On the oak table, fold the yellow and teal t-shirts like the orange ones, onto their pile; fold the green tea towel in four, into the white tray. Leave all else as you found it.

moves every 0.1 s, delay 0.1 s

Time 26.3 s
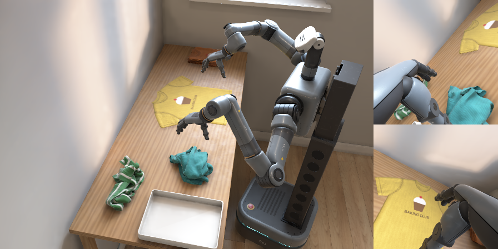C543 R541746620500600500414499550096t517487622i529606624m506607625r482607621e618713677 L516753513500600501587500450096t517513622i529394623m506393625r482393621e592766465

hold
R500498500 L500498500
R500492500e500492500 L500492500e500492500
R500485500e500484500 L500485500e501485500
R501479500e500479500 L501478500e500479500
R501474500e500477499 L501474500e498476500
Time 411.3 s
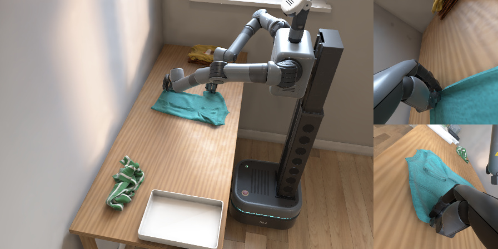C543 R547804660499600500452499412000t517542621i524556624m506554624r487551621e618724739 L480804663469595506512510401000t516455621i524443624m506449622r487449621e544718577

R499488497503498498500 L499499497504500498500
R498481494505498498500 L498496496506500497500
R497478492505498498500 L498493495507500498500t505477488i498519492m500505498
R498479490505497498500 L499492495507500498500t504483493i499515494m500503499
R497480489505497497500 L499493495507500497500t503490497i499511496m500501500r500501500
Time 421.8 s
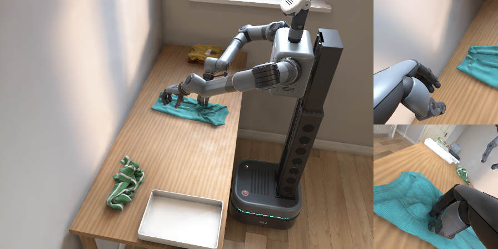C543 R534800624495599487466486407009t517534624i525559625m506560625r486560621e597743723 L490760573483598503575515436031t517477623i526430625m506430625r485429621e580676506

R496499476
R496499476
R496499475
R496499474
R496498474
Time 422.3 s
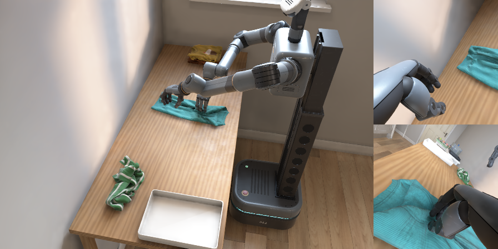C543 R531800611495599487466486407009t517534624i525559625m506560625r486560621e590748714 L490760573483598503575515436031t517477623i526430625m506430625r485429621e580676506

R497495482501501500500
R498490491502502499500
R497481497504502499500
R496475500504502499500
R495475502504504499500
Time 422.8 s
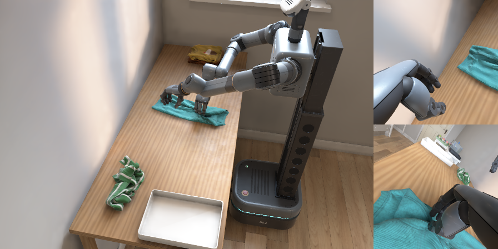C543 R529796603496599491464490407009t517534624i525559625m506560625r486560621e584748707 L490760573483598503575515436031t517477623i526430625m506430625r485429621e580676506

R494481504503507498500
R493483508502508499500
R492484513501508499500
R491485516501508499500
R491486518501508499500
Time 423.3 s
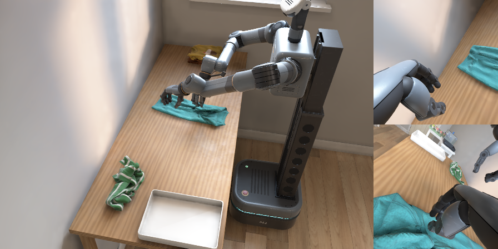C543 R525784607498600496451495413009t517534624i525559625m506560625r486560621e582743709 L490760573483598503575515436031t517477623i526430625m506430625r485429621e580676506

R490487521501508499500
R490488523501509499500
R490490524502509499500
R489491526502508499500e505489512
R489493525501508499500
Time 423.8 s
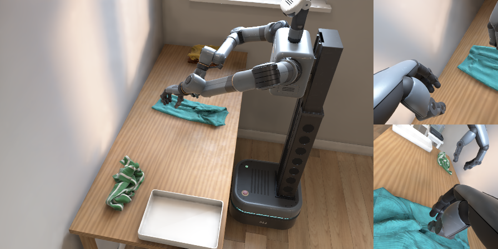C543 R520778618499600498439498421009t517534624i525559625m506560625r486560621e584740714 L490760573483598503575515436031t517477623i526430625m506430625r485429621e580676506

R490494525501508500500
R491497523501508500500
R491499522501507499500
R491500522501505499500
R491500521501504500500
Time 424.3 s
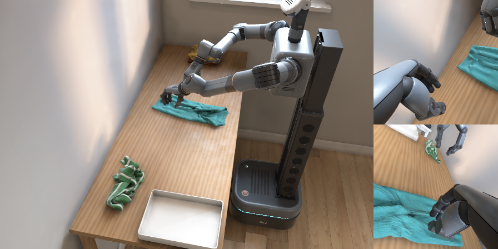C543 R514775632500600500427500431009t517534624i525559625m506560625r486560621e588736720 L490760573483598503575515436031t517477623i526430625m506430625r485429621e580676506

R491500522500504500500
R492500522500504500500
R492500523500504500500
R492500522500504500500
R492500523500504500500
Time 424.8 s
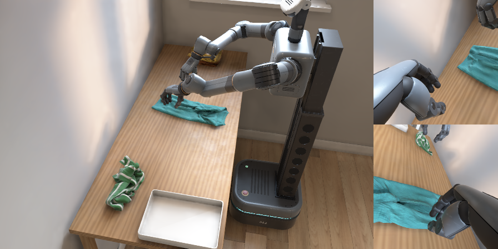C543 R510775643500600500423500436009t517534624i525559625m506560625r486560621e591735723 L490760573483598503575515436031t517477623i526430625m506430625r485429621e580676506

R492499523500504500500
R492500524500505500500
R493500522500504500500
R496500513500502500500
hold
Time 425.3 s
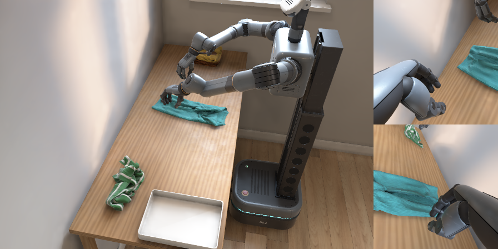C543 R505775656500600500418500443009t517534624i525559625m506560625r486560621e595733726 L490760573483598503575515436031t517477623i526430625m506430625r485429621e580676506

hold
hold
hold
hold
hold
L501502502499501500500
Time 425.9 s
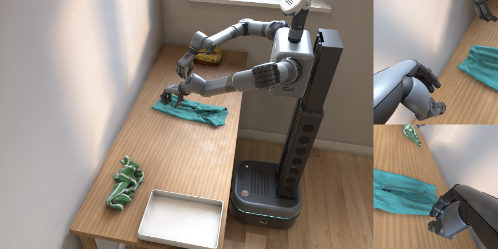C543 R505775657500600500418500443009t517534624i525559625m506560625r486560621e595733726 L490760573483598503575515436031t517477623i526430625m506430625r485429621e580676506

L502505503499502500500e498506499
L502507505498503499500e496509498
L503509505497504499500e495509499
L504510507496505499500e494509499
L506512508496506498500e493512499
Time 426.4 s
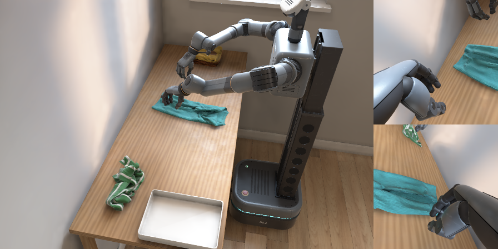C543 R505775656500600500418500443009t517534624i525559625m506560625r486560621e595733726 L491764575484599500572512431031t517477623i526430625m506430625r485429621e578679506

L509514509495508498500e493514498
L511515510495509497500e493515498
L513515509496509497500e494517497
L515516509496510496500e495519496
L517516508496512496500e496520496
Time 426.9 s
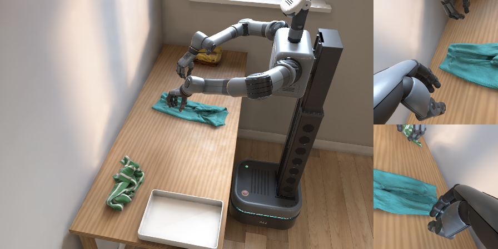C543 R505775657500600500418500443009t517534624i525559625m506560625r486560621e595733726 L497771580488599494561502420031t517477623i526430625m506430625r485429621e574687505

L519515508497513495500e497520496
L520512507498513495500e499520495
L521511506499514495500e501521494
L522509504499514496500e503521493
L522507503500515496500e505518493
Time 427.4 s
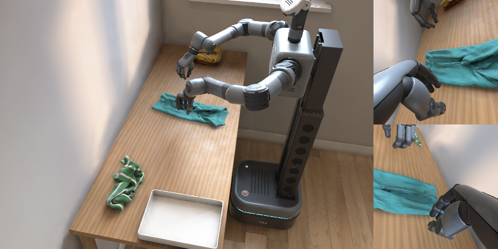C543 R505775657500600500418500443009t517534624i525559625m506560625r486560621e595733726 L509779584496600491536493407031t517477623i526430625m506430625r485429621e574700501

Re500497501 L522505502501515496500e506518493
L520503501502513497500e507517493
L519501500503512497500e507515494
L517500500503512498500e508512494
L515499499503511499500e506510496
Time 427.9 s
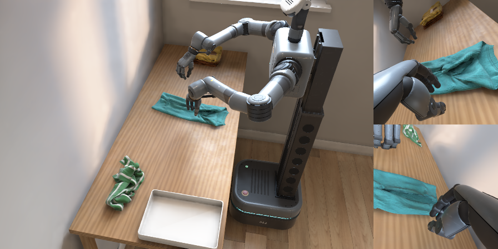C543 R505775656500600500418500443009t517534624i525559625m506560625r486560621e595732727 L520781585499600496511496401031t517477623i526430625m506430625r485429621e578708498

L512498499502508499500e506508496
L509499499502506499500e506507496
L507500499502505499500e503506498
L504499500501503499500e501504499
hold
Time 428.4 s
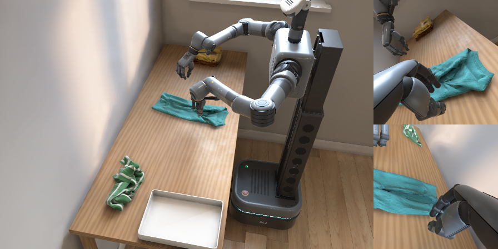C543 R505775657500600500418500443009t517534624i525559625m506560625r486560621e595732727 L525780585500600500500500400031t517477623i526430625m506430625r485429621e580711496

hold
L500500500
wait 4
L500500500
hold
hold
L504504509500503500500r500502500
L508509518500506500500t501495499i500504499m500502499r500504500
L510511522501507500500t500498500i500503500m500502500r500503500
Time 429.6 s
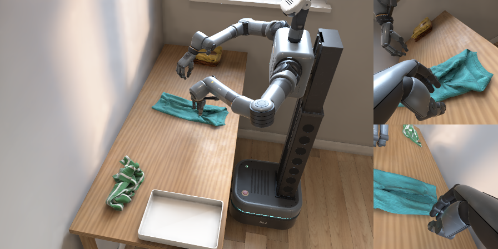C543 R505775656500600500418500443009t517534624i525559625m506560625r486560621e595732727 L526781586500600500498500400031t517477623i526430625m506430625r485430621e579713497

R500500501 L509512521501507500500t500497500i500502500m500501500r500504500
L509513519500507500500t501488497i500506498m500503499
L509514517500508500500t500498500i500504500m500504500r500503500
L508516516500507501500t500499501
L508517516500507500500t499502502m500503501
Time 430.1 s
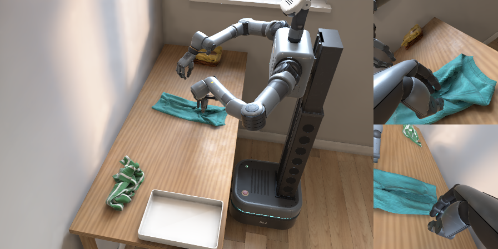C543 R505775657500600500418500443009t517534624i525559625m506560625r486560621e595732727 L531788597500600500484500401017t517468622i525436623m506433624r486435621e573721502

L508518514500507500500t501494499i500503499m500501499
L507518512500506500500t500500501i500501500m500502500
L505512508t501495499i500503500
Lt501489497i500506499m500504500
Lt500502500i500499500m500500501
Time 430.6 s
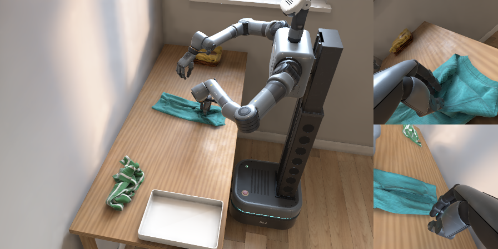C543 R505775657500600500418500443009t517534624i525559625m506560625r486560621e595732727 L534797604500600500474500403015t517468623i525438624m506437624r486436621e569729507

Lm500499500
Lt499508502
L500500500500501500500
L500503500
L500508502
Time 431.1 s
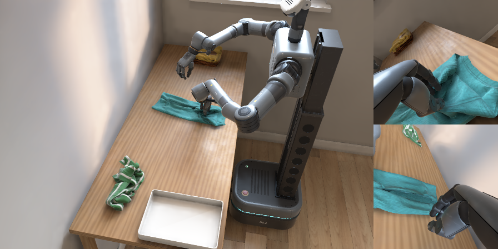C543 R505775657500600500418500443009t517534624i525559625m506560625r486560621e595732727 L534797604500600500474500404016t517469623i525437624m506437624r486436621e569729507

L501511503e498503502
L501511503
L500508502
hold
hold
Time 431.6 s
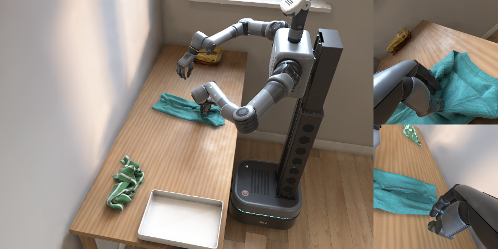C543 R505775657501600500418500443009t517534624i525559625m506560625r486560621e595732727 L534801605500600500473500404017t517470624i525437624m506437624r486436621e568731508

Lt500499500r500501500
Lr500505500
Lt501489497i500505499m500503499
Lt502480493i499510497m500505498r500504500
Lt502477491i499512496m500507498
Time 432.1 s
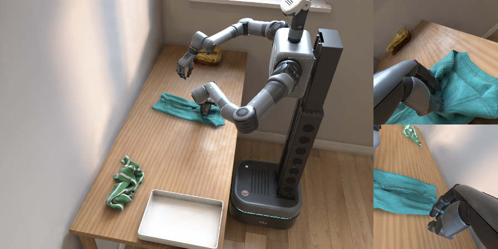C543 R505775657500600500418500443009t517534624i525559625m506560625r486560621e595732727 L534802605500600500473500404009t517464622i525439624m506438624r486440621e568731508

Lt503477489i499513494m500507497r500502500
Lt503482491i499512495m500506498
Lt503483491i499513494m500505498r500502500
Lt504484492i499514495r500502500
Lt504484491i499515494m500504499r500502500
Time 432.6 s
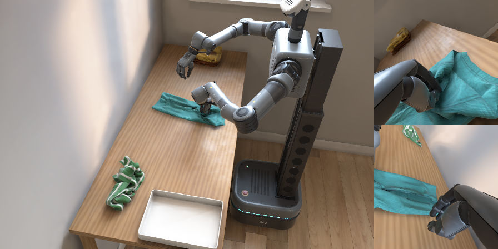C543 R505775657500600500418500443009t517534624i525559625m506560625r486560621e595732727 L534802605500600500473500404000t517450617i524443623m506446621r487443621e568731508

Lt504483491i499516494m500504499r500502500
Lm500505499r500502500
Lt504483491i499517493r500502500
Lt504482491m500505498
Lt504482490m500505498r500502500
Lt504481490i499518493m500506498
hold
Li498518492m500506497r500501500
Lt505480489i498519492m500507497r500502500
hold
L500497498i498519491
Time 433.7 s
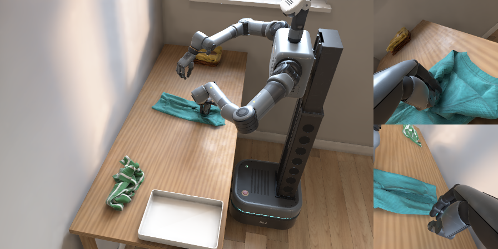C543 R505775657500600500418500443009t517534624i525559625m506560625r486560621e595732727 L534802605500600500473500404000t517449619i524444624m506447623r487449621e568731508

L501493495t505479488
L501491492500499501500
L501490492
L500492494
Li498519491
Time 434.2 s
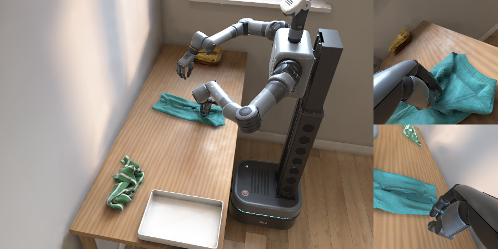C543 R505775657500600500418500443009t517534624i525559625m506560625r486560621e595732727 L535797602499600500474500403000t517449619i524445624m506448623r487449621e570728505

hold
L500500500r500499500
hold
L500499503t504485492i499515493m500504497r500497500
L498499507t501499499i499506498m500499500r500496500
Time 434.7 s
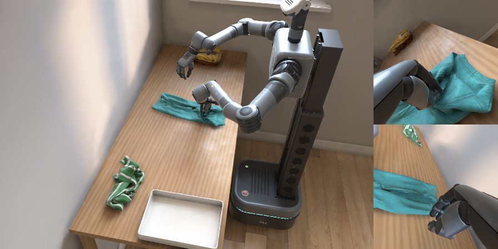C543 R505775657500600500418500443009t517534624i525559625m506560625r486560621e595732727 L534797602499600500474500403000t517450619i524445624m506448623r487448621e570728505

L497500509t500518503i501493501m500490502r499489500
L497501509500500499500t499524503i501488501m500486502
L498501505m500490501r499492499
Lt499511501m500494500r499494500
Lt500504501i500499500m500498500
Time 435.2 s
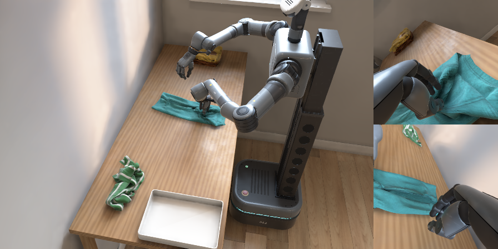C543 R505775657500600500418500443009t517534624i525559625m506560625r486560621e595732727 L533797605500600500474500403021t516472622i525433625m506435625r486437621e568729508

Lt501501501
Lt501500501
L500503500
L500507500t500499500i500501499
L501509500
L500508500
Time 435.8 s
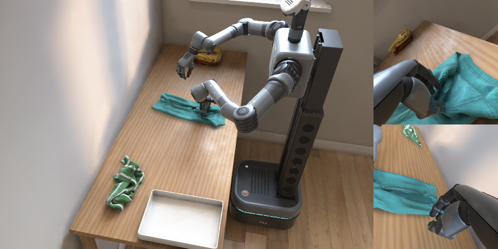C543 R505775657500600500418500443009t517534624i525559625m506560625r486560621e595732727 L533799605500600500474500403023t516473623i525434625m506434625r486434621e568730508

L500508500500500501500
L501509500i500499500r500501500
L501506500t501496500i500501500m500501500r500505500
L500503500t501492498i500504499m500502499
Lt501492498i500504499m500502499r500504500
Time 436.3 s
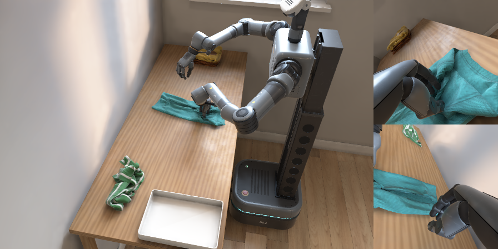C543 R505775657500600500418500443009t517534624i525559625m506560625r486560621e595732727 L533803605499600500474500403020t517471623i525435624m506435624r486436621e568732508

Lt500496499m500502500r500503500
Li500501500
Lt500502501i500500501
Lt500497500i500503500m500502500
Lt501490497i499506498m500504499r500501500
Lt502480493i499512496m500507498r500502500
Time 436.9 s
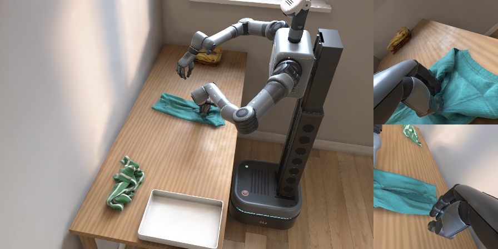C543 R505775657500600500418500443009t517534624i525559625m506560625r486560621e595732727 L533803605499600500474500403010t517465622i525439624m506438624r486440621e568732508

Lt502479491i499512495m500508497r500503500
Lt503479490i499513495m500507497
Lt503478489i499515494m500507497r500502500
Lt503478489m500508498r500502500
Lt503477489i499517494
Lt503477488m500508497r500502500
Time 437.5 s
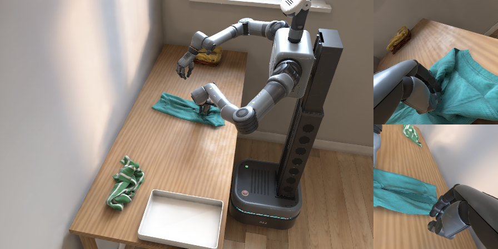C543 R505775657500600500418500443009t517534624i525559625m506560625r486560621e595732727 L533803605499600500474500403000t518457620i525442623m506442623r487444621e568732508

Lt503476488i498518493m500509497r500503500
Lt503475487i498519492
Lm500509496
Lt504474487m500510496r500502499
Li498519492
hold
Lt504473486i498520492r500502500
Li498520491
Li498521491m500510496
hold
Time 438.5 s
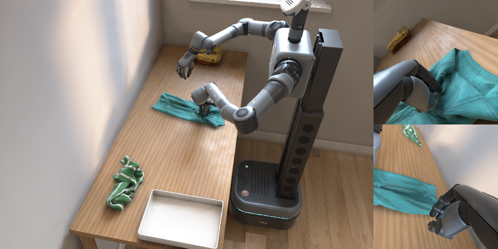C543 R505775657500600500418500443009t517534624i525559625m506560625r486560621e595732727 L533803605499600500474500403000t517457622i524443625m506445624r487449621e568732508

Lt504472485m500511495r500501500
Lr500502500
hold
L500498498
L500494495
L500491494500501499500
L500490494i498520491
L500493497
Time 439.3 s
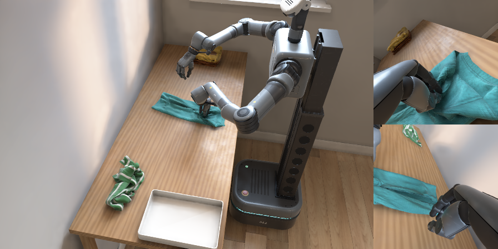C543 R505775657500600500418500443009t517534624i525559625m506560625r486560621e595732727 L533800603500600500473500404000t516457621i524444624m506445624r487450621e569731507

hold
L500500500t506471485
hold
R501500500 Lm500511495
R509501495498496502500 L500500499502500499500
R518503490495491505500m500499500r500499500 L500499498505499499500i498521490
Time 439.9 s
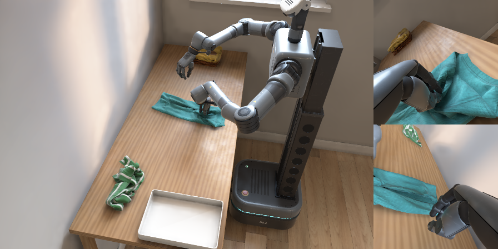C543 R506775656500600499418500442009t517534624i525559625m506560625r486560621e595732727 L533799603501600501473501404000t516457622i524444625m506445624r487450621e569729507

R523505487494488506500 L500499498507499498500t506471484r500501500
R523506486493488506500 L500499498507500498500
R521507485493488506500 L500500497507500498500
R520508485493488506500t500501500i500499500 L500500497507500498500
R519509485493488506500 L500500497507500498500
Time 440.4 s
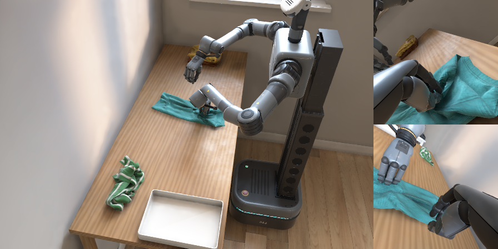C543 R517778649490599487434484427008t517534624i525559625m506559625r486559621e604735731 L533799602504599513474514404000t516457622i524445624m506445624r487451621e572730504

R518509484493488506500 L500499497507500498500t506473485i499516492
R516509484493488506500 L500500497507500498500
R515510483493488506500 L500501497507500498500
R514511482493489504500 L500501497508500498500
R514511481492489503500 L500500497509500497500
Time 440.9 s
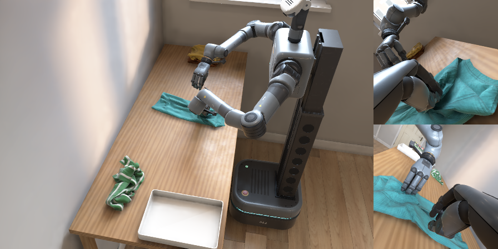C543 R526783639484594471454467417007t517535624i525558625m506559625r486559621e610738732 L534799601507596526475527407000t515455621i524449623m506445624r487451621e575732502

R513513480492489503500 L499500497509500497500e505505498
R511514479492489503500 L499501497509500497500
R509515480492488503500 L500501496509500497500
R508515481492489503500 L500501496509500498500
R506516482493491503500 L500501496507500498500
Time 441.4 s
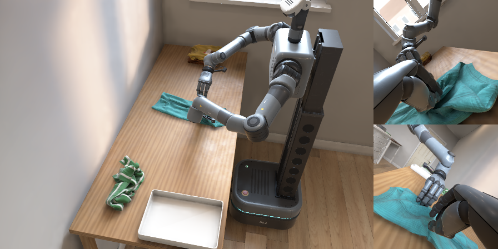C543 R532791628487588454474453416007t517535624i525558625m506559625r486559621e609746728 L533799599512590542477544413000t515455621i524449623m506445624r487451621e579736502

R505519484495493502500e496518486 L500501498506500498500
R502521486 L500501498505500498500
R501523488 L499501498503500499500
R501516492 L500500499502500500500
R501506497
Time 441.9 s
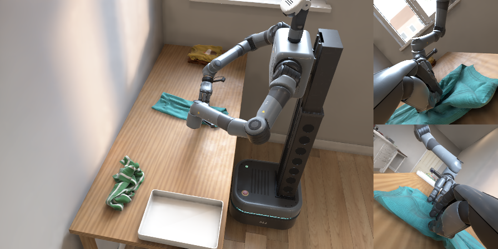C543 R534802620489585448482447417007t517535624i525558625m506559625r486559621e607756721 L533799598514585551478553418000t515455621i524449623m506445624r487451621e581740502

hold
hold
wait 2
R499501500 L500500500
Rt500499500
hold
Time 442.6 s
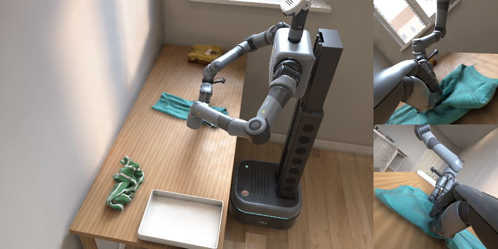C543 R534802620489585448482447417006t517536623i525558625m506559625r486559621e607756721 L533799598514585551478553418000t515455621i524449623m506445624r487451621e581740502

R499500500t500498500
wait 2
Rt500498501
R500501501
R501502504500500501500
R502502508
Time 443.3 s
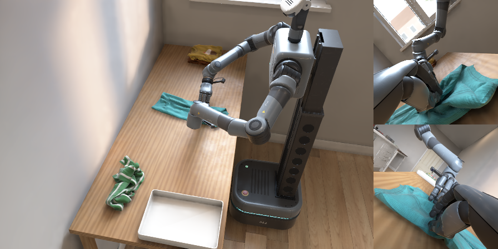C543 R534802620489585448482447417006t517536624i525558625m506559625r486559621e607756720 L533799598514585551478553418000t515455621i524449623m506445624r487451621e581740502

R502501509
R502501509t499497501
R502501508
R502500508
R502500509
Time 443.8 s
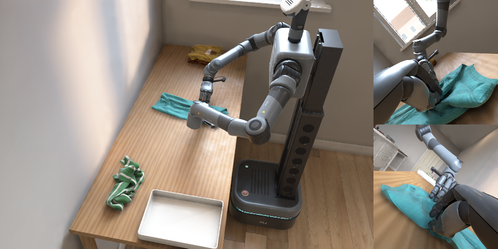C543 R535803625488585448482447417006t517536624i525558625m506559625r486559621e610756722 L533799598514585551478553418000t515455621i524449623m506445624r487451621e581740502

R502501508
Rt500498500
hold
Rt500498500
Rt500498500
L500500499
L499499495503500499500
